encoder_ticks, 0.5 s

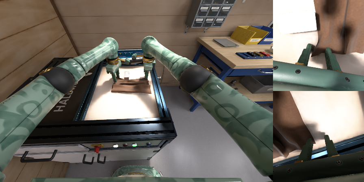R joints 89 -5 -64 28 92 -106 -25, 667 -68 922, 10 0 -99, 99 -4 10, 32. L joints 88 9 -71 42 108 -115 -38, 642 138 913, -2 0 -100, -96 29 2, 37. Torso joints 294. Base. Head 0 49. Camera 162 0 1326, 66 0 -75, 0 -100 0
3056,1993,1325,2366,3096,838,1767,32,3045,2146,1235,2523,3282,743,1616,37,294,0,0,2048,2048,2602

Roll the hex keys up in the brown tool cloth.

3041,2010,1346,2418,3154,738,1840,35,3044,2146,1235,2523,3280,746,1614,37,294,0,0,2048,2049,2603
